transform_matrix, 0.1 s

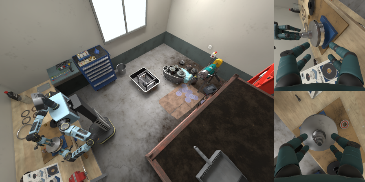R 426 90 1092, 12 14 -98, 83 -55 2, 59, tips 19 -37 131, 19 38 131, -19 38 131, -19 -37 131. L 313 272 1060, 47 -74 -48, -28 39 -88, 48, tips 19 32 131, 19 -32 131, -19 -32 131, -19 32 131. Base. Camera -369 864 2365, -30 -45 -84, -79 62 -5
right matrix: 0.538 0.834 0.121 0.426 0.822 -0.551 0.144 0.090 0.186 0.022 -0.982 1.092; gripper: 0.059; thumb: 0.019 -0.037 0.131; index: 0.019 0.038 0.131; middle: -0.019 0.038 0.131; ring: -0.019 -0.037 0.131
left matrix: -0.838 -0.281 0.468 0.313 -0.545 0.387 -0.743 0.272 0.028 -0.878 -0.478 1.060; gripper: 0.048; thumb: 0.019 0.032 0.131; index: 0.019 -0.032 0.131; middle: -0.019 -0.032 0.131; ring: -0.019 0.032 0.131
base: 0.000 0.000 0.000

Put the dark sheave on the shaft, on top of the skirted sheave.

right matrix: 0.616 0.778 0.124 0.421 0.769 -0.628 0.122 0.060 0.173 0.020 -0.985 1.121; index: 0.019 0.037 0.131; ring: -0.019 -0.038 0.131
left matrix: -0.838 -0.282 0.468 0.312 -0.546 0.388 -0.743 0.272 0.028 -0.878 -0.478 1.060; gripper: 0.047; thumb: 0.019 0.033 0.131; index: 0.019 -0.031 0.131; ring: -0.019 0.033 0.131
